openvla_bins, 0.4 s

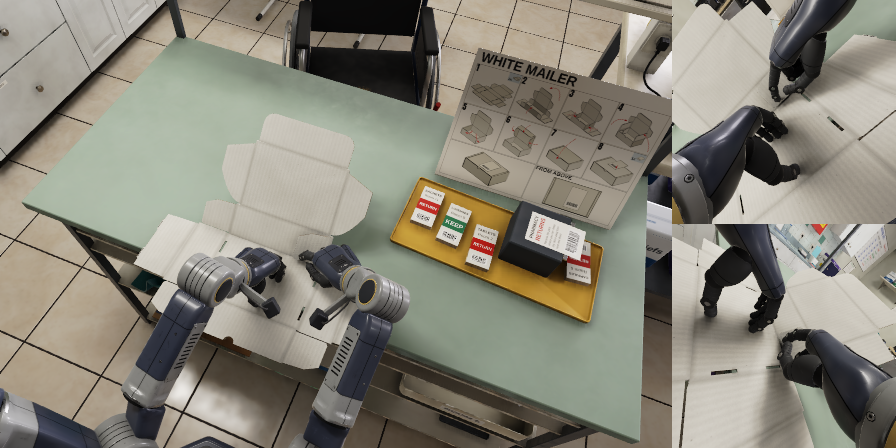R -27 114 977, -15 38 91, -52 -81 25, 0, tips 33 78 95, 29 109 122, 5 40 64, -10 37 59, -22 38 55. L -141 132 958, -5 56 82, -52 69 -51, 52, tips 15 -13 124, 21 -81 126, 5 -80 126, -12 -81 122, -28 -83 109. Base. Camera 1753, 4 -54 -84

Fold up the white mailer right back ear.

157 141 106 128 120 117 0 128 128 128 128 130 128 128 128 128 128 128 128 128 128 128 128 119 117 128 132 133 142 128 128 128 128 128 128 127 128 128 128 128 128 128 128 128 128 128 128
